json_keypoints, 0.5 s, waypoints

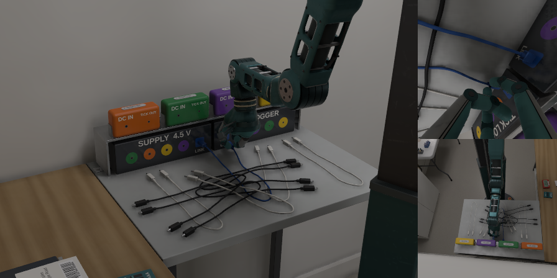R 454 -172 855, 41 -23 -88, 77 -44 47, 21, tips 0 29 105, 12 7 153, -12 7 152. Base. Camera -411 1004 1563, 57 -70 -43, -77 -63 0
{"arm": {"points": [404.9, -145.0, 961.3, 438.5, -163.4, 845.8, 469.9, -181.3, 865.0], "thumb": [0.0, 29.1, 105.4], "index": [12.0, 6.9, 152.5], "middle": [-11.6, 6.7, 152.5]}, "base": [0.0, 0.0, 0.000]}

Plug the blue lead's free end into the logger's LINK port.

{"arm": {"points": [395.6, -157.0, 978.0, 437.2, -173.4, 865.8, 458.8, -182.0, 878.2], "thumb": [0.0, 29.0, 105.5], "index": [-5.8, -2.9, 141.7], "middle": [6.1, -3.1, 141.7]}}
